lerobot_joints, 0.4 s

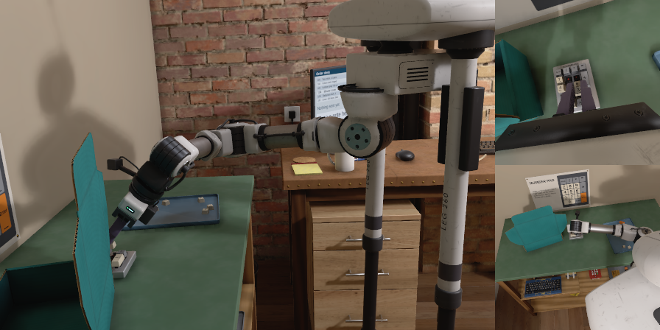R joints 52 83 -84 112 -134 90 77, 836 -27 68, 61 -23 -76, -35 -94 0, 13. Torso joints 601. Base. Camera 832 965 475, -29 -92 -27, -95 31 -5
{"j1.pos": 52.5, "j2.pos": 82.8, "j3.pos": -84.2, "j4.pos": 112.0, "j5.pos": -134.4, "j6.pos": 89.5, "j7.pos": 76.8, "grip.pos": 12, "t1.pos": 601.5, "forward.pos": 0.0, "left.pos": 0.0, "turn_left.pos": 0.0}

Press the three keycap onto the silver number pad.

{"j1.pos": 52.6, "j2.pos": 82.6, "j3.pos": -84.5, "j4.pos": 112.1, "j5.pos": -134.7, "j6.pos": 89.2, "j7.pos": 76.8, "grip.pos": 0, "t1.pos": 601.5, "forward.pos": -0.2, "left.pos": -0.1, "turn_left.pos": 0.0}
